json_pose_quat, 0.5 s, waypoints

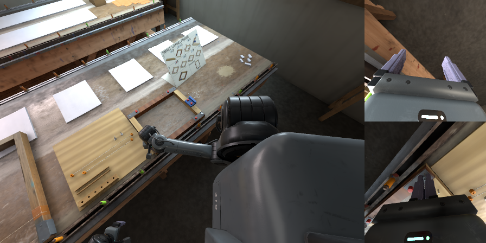R 365 -319 845, 0 0 -100, 96 29 0, 8. L 463 128 783, 0 0 -100, 0 100 0, 94. Base. Head -83 60. Camera 168 -66 1654, 6 -49 -87, -99 -12 0
{"right": {"position": [0.365, -0.319, 0.845], "rotation": [0.001, -0.594, -0.805, 0.001], "gripper": 0.008}, "left": {"position": [0.463, 0.128, 0.783], "rotation": [0.000, 0.000, -1.000, 0.000], "gripper": 0.094}, "base": [0.000, 0.000, 0.000], "head": [-1.451, 1.052]}

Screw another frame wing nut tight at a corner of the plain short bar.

{"right": {"rotation": [0.001, -0.040, -0.999, 0.001], "gripper": 0.036}}
